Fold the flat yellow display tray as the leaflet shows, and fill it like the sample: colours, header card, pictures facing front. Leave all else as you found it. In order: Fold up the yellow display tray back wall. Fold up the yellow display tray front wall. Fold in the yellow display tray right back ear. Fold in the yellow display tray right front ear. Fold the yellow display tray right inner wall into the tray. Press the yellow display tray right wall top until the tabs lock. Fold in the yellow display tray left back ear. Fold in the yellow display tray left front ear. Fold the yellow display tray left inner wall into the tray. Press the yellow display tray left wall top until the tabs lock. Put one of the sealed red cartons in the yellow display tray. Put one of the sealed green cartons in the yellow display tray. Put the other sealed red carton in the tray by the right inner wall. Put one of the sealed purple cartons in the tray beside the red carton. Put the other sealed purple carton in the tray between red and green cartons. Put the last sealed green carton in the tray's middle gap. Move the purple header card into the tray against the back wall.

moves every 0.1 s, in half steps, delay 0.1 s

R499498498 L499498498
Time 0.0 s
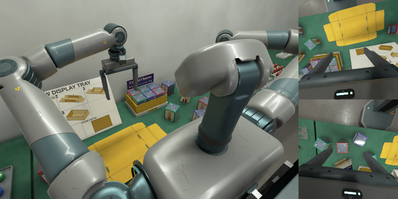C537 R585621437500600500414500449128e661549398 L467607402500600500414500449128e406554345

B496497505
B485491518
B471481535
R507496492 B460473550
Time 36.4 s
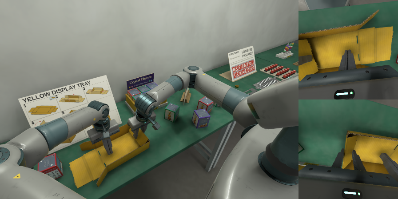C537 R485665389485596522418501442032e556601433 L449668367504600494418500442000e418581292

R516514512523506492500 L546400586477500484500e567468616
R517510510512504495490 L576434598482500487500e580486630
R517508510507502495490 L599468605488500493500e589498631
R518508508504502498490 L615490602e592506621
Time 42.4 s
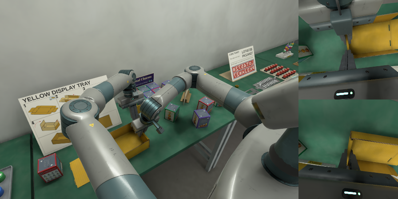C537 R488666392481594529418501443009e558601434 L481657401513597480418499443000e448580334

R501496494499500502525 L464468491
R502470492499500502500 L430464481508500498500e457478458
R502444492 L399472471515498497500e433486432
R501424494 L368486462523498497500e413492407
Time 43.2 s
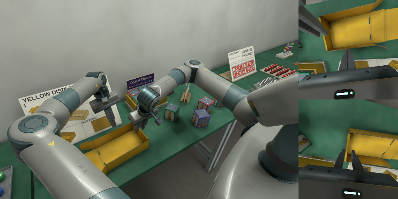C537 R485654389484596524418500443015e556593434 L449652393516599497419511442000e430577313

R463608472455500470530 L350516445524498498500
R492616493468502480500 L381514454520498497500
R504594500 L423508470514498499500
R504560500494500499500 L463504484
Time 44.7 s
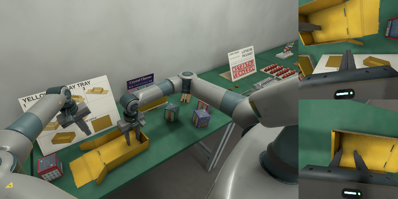C537 R478673384500600500418500443045e549607429 L422655383517598513420521444000e416584290

hold
hold
L491544495e499520502
L483584486e495540493
L477600455501500498500
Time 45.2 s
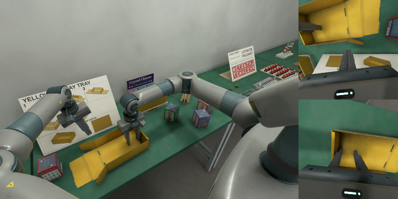C537 R478673384500600500418500443045e549607429 L423655384517598513420521444000e416584290

L481578425503500495500
L499544408
L523518410
L554506429501500498500
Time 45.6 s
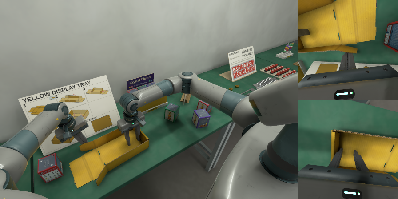C537 R478673384500600500418500443045e549607429 L419670374519597514421523444000e413591280

L576502451
L589500481e499490490
L591498510
L577498539
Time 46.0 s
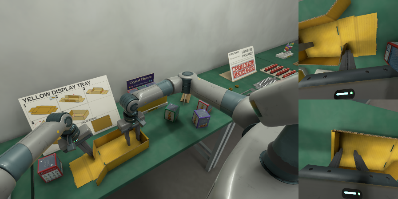C537 R478673384500600500418500443045e549607429 L430671364519597515421524444000e411590271

L559498559
L535500564
L519500556
hold
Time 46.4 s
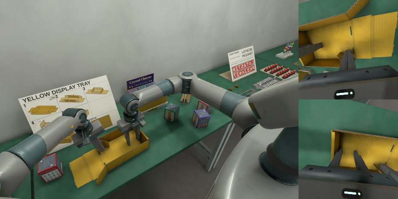C537 R478673384500600500418500443045e549608429 L441671371519597514421524444000e413590280

L501500507
L491502467
L476506436
L447504427
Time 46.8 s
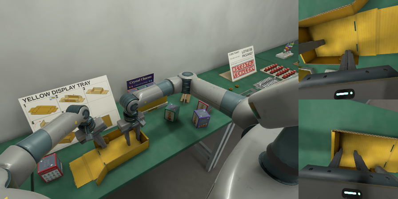C537 R478673384500600500418500443045e549607429 L441671374520597514421524444000e414590282

L423496433e484496427
L429460439498500503500
L457424434494500506500
L506406421
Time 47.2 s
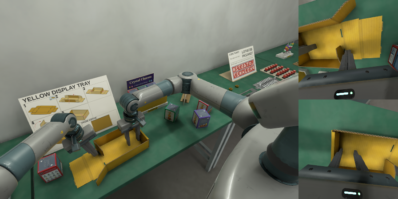C537 R478673384500600500418500443045e549607429 L431670363520597514421524444000e411589270

L546412407
L587440400e498464418
L612468400e499476428
L629498405e500490447
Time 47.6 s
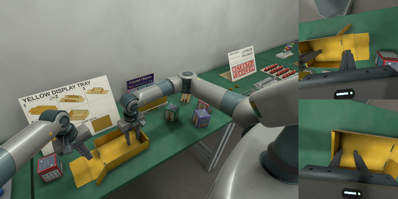C537 R478673384500600500418500443045e549607429 L435655348517598513420521444000e410581257

L627524413498500499500e500504463
L593562433
L542592457
L479590484500500496500
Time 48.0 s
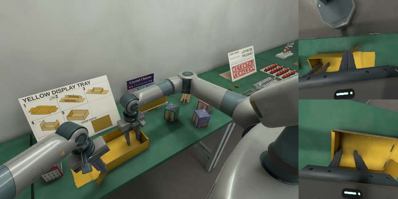C537 R478673384500600500418500443045e549607429 L455658334516598513420520443000e410581248

L434566506504500493500
L419532530504500493500
L428514551e498508520
L451506574e498500561
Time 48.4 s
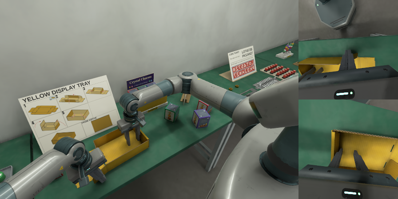C537 R478673384500600500418500443045e549607429 L448670333519597514421524444000e409589244

L475506589e499500587
L509504594e502500598
L541498583e506498595
R503522499 L565498560e506496575
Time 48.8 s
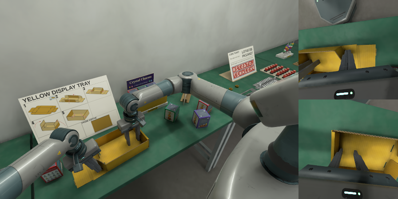C537 R478673384500600500418500443045e549607429 L442671346520597513421524444000e409589256

L573498537
L571498513
L560500495
L536500493
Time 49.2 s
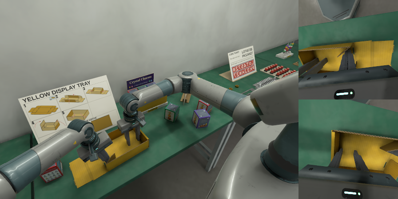C537 R478673384500600500418500443045e549607429 L453671354519597514421524444000e410588267

L508502498
L469504503
L431504500
L414504474
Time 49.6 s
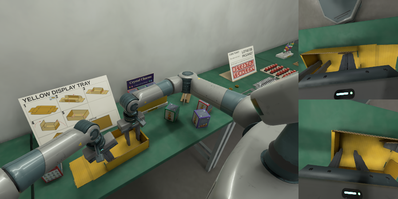C537 R478673384500600500418500443045e549607429 L456671353519597514421524444000e410588267

L415500447
L443500447
hold
L492500491
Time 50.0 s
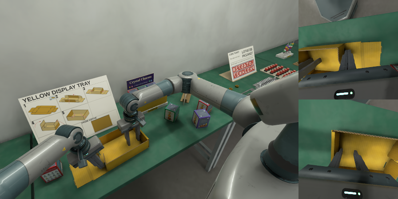C537 R478673384500600500418500443045e549607429 L443671347520597514421525444000e409590257

hold
hold
hold
hold
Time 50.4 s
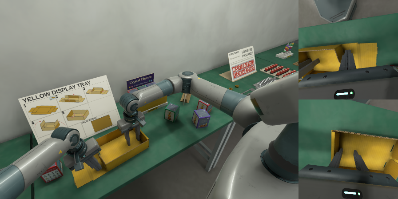C537 R478673384500600500418500443045e549607429 L441671346520597514421524444000e409590255

hold
L460490486493500508500
L415480472488502516500
L374478463483502525500
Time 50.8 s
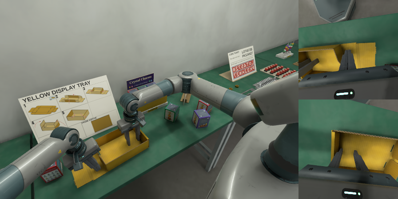C537 R478673384500600500418500443045e549607429 L439671345518598513420522444000e409589255

L361484461481502526500
L371500464482500524500e501482503
L390514467486500520500e501488503
L431530479492500514500e500502504
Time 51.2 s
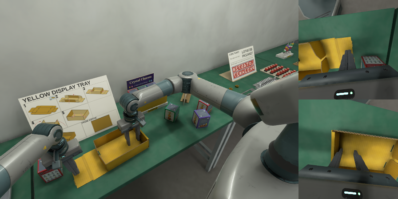C537 R478673384500600500418500443045e549607429 L416669339505600503418505443000e409586253

L468538491
L496530502498500503500
L508518507
L513506510
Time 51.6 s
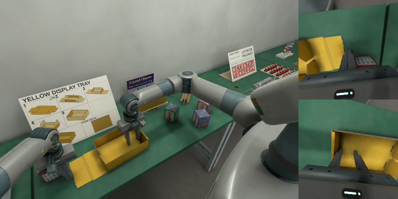C537 R478673384500600500418500443045e549607429 L410674337500600500418500443000e409587254

L518506513
L520506514
L516504512
L511496509
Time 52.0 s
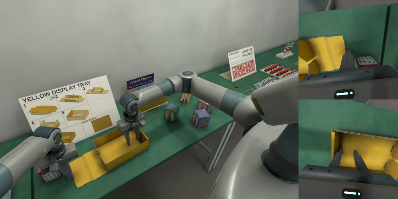C537 R478673384500600500418500443045e549607429 L411674337499600499418499443000e409586255

L511486509
L515472511
L518460513
L525454517
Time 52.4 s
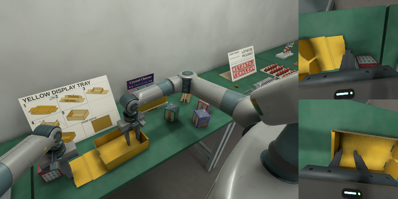C537 R478673384500600500418500443045e550607429 L412671338499600499418498443000e409586256

L529454521
L536456525
L540464527
L542476528
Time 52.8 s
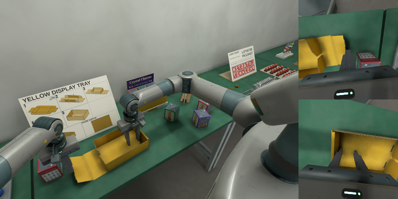C537 R478673384500600500418500443045e550607429 L415663340498600499418498442000e409582257

L538492526502502497509
L529514518
L518534513501502498516
L505540503501500498500e500516509
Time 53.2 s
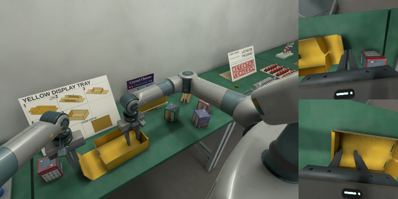C537 R478673384500600500418500443045e549607429 L420662343499600499418499443022e410581260

L501538498501500498517
L503514502
L512482507500500500504
L525458517
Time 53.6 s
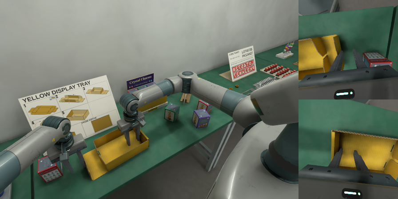C537 R478673384500600500418500443045e549607429 L420667343500600500418500443044e410583261

L536446525
L548448534
L554454538
L560466541
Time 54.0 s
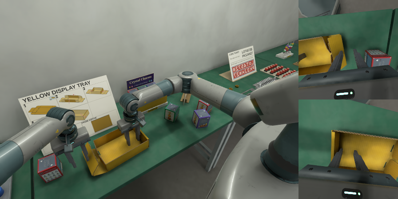C537 R478673384500600500418500443045e549607429 L425659347500600499418499443044e410579264

L560478541
L558490540e511488550
L552500534
L536502522
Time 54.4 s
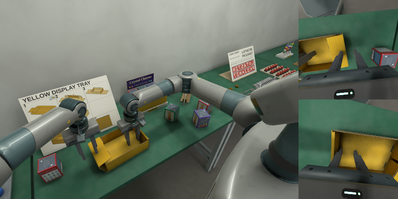C537 R478673384500600500418500443045e549607429 L434655353500600500418499442044e412577272

L521502512
hold
hold
hold
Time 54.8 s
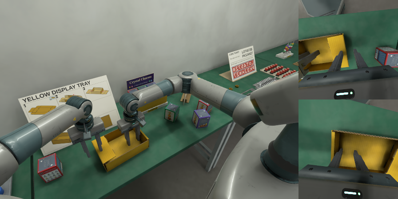C537 R478673384500600500418500443045e549607429 L437655356500600500418500442044e413576275

L514506508509502489500
L524508514518502480500
L526518515526502471500
L521524512527500472500
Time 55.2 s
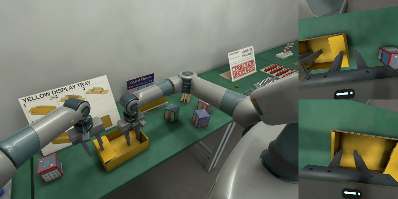C537 R478673384500600500418500443045e549607429 L439656357506600506418508443044e412578273

L523520516522500478500
L530510519516500488500
L529506518509500500500
L518510513506500510500
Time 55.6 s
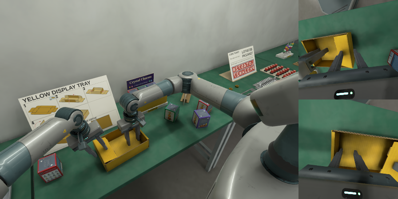C537 R478673384500600500418500443045e549607429 L443659360518597518420525445044e410585266

L505522503501498526500
R501516503498500499475 L498534499500496541497
R490480513492500493500 L494544494502494549500
R477440524484500488470 L488542493505494551491e509490544
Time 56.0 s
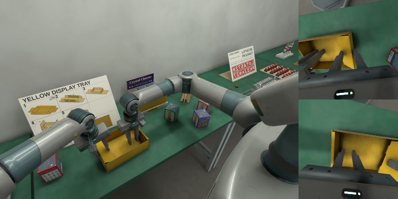C537 R478673384501600499418500443022e549607429 L444662360502598519418512444041e411584269

R456396525477500484500 L484530491506492547500
R434374511475500483500 L485516489505492540492
R409398485477500484500 L488506489503494527500
R385434463482500487500 L490504490501496514490
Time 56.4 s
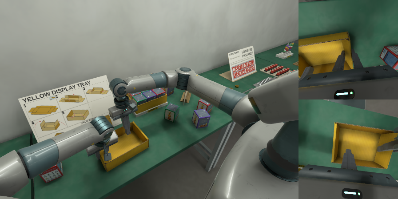C537 R470658388509599487418500443000e544600427 L442667359476594522419493441027e412582276

R371470440 L490502490499498506490
R369492428 L492500491499498502490
R372506418500500500500 L498500495504502493490
R385512419 L504500500510506487492
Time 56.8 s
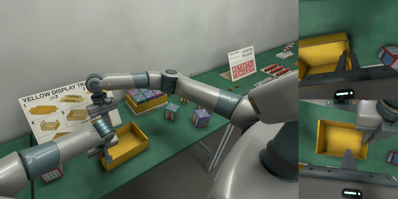C537 R448652379515597479418500443000e524595411 L441667358473594523420492440015e412582275

R420510439 L506500501509506489493
L504500500503504495494
R491502492 L503498502500502500495
L505498503497502501495
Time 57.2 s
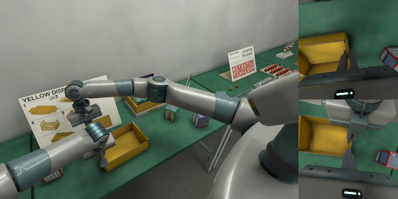C537 R435654369515597480418501443000e510593393 L441667358480594529418501442010e411584269

L503498502499500502495
hold
L501498498500500500500
hold
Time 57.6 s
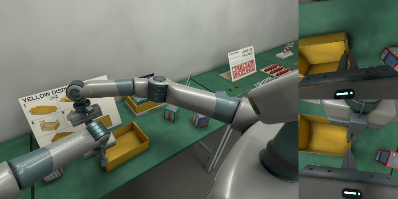C537 R435654369514597480418500443000e510593393 L441667358480594528418500443008e411583270

hold
R505498498
R505498498
hold
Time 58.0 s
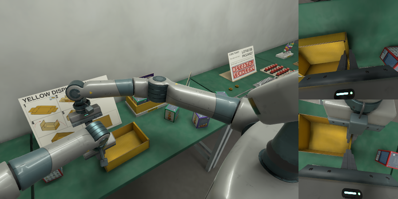C537 R435654369514597480418500443000e510593393 L441667358480594528418500443008e411583269

hold
R500510496 L503498499500500500507
R498520492 L503500499
R496532491
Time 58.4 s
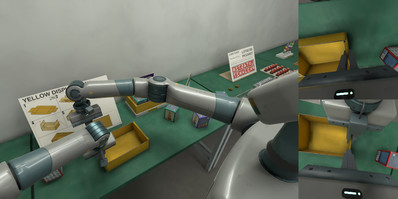C537 R435654369514597480418500443000e510594393 L441667358480594528418500443009e411583269

R498536495 L503504499
R499542497
R501550498
R501552498500500500500
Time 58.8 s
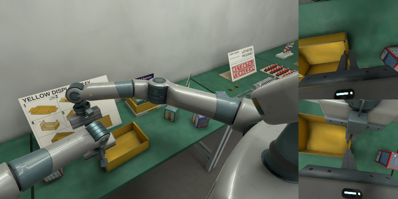C537 R435656368514597481418500443000e509595392 L441667358480594529418500443009e411584269

R499552497 L502504501498500499507
hold
R499548497
hold
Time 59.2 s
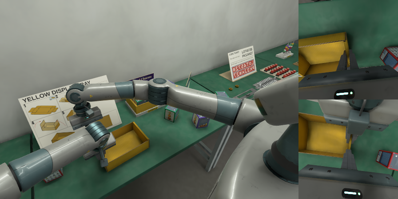C537 R435657368514597481418501443000e509595391 L441667358480594528418500443010e411584269

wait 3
R499520497 L502502501500500500490
R500494500 L502502501500500500525
R504476509 L502498501
R515460527499500502500 L503490499499500502519
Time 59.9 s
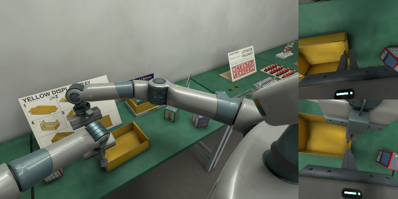C537 R435657368514597481418501443000e509595391 L441667358481594529418501442018e411584269

R541452553502500504500 L505460498
R570458572506500506510 L508436498
R596474578506504506507 L506422501
R611486572504506505508 L498422499498498499507e505450491
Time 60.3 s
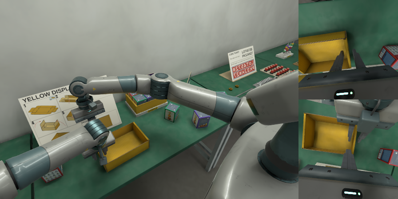C537 R439651375513598482418500443003e515592400 L441663358480594528418500442037e411581269

R624492565503510502500 L474436490496478495500
R634494564503512502513 L446454478491456492508
R640494565502512501500 L421472469488434489500
R643496567502512501506 L408480464487422486509
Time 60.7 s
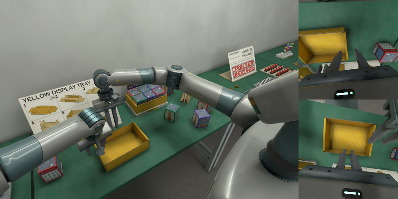C537 R458649387509598485415500447017e534592420 L437652357479595525424500435052e412574267

R645496568503512499500 L403482464488418484500
R645496568503514499505 L404482462491416483509e500496488
R643494567503514499500 L404482462494416483500e500496488
R643494567503514499506 L406482463495416484508
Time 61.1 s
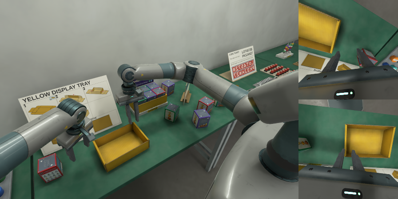C537 R482648399507599486412499453028e557594434 L421649351481598508461500408070e411573264

R643494567504512500500 L405480465498416483500
R642494569504512500506 L407482466499418481509
R642494569504512500500 L408482468504418481500
R642494569503514499506 L411482470505420482500
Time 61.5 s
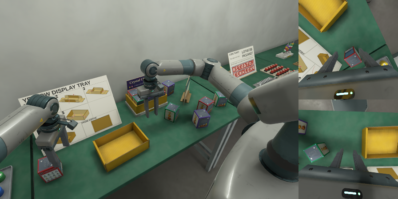C537 R506647410504599488408499460040e583594442 L405646345490600499509500400087e411573261

R642494569503514499500 L429486478505438487500
R643494567503514499506e651494493 L455490486502460492500
R642494566504512500500e651492485 L481494494501482498500
R642494566504512500506e652488476
